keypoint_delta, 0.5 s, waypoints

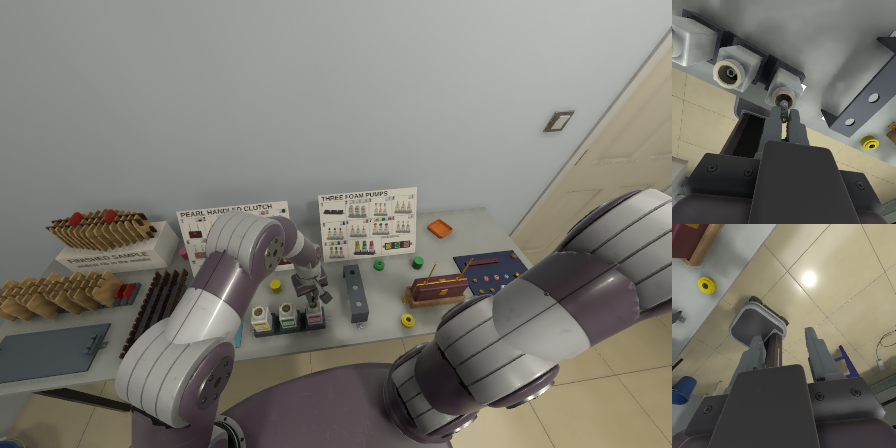R 435 610 204, 0 100 0, 90 0 -44, 53. L -78 728 372, 0 100 0, 91 0 42, 11. Base. Camera 911, 0 72 69, 100 0 0

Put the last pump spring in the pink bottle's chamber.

R500500500 L500538500497499498505499502 B500500500
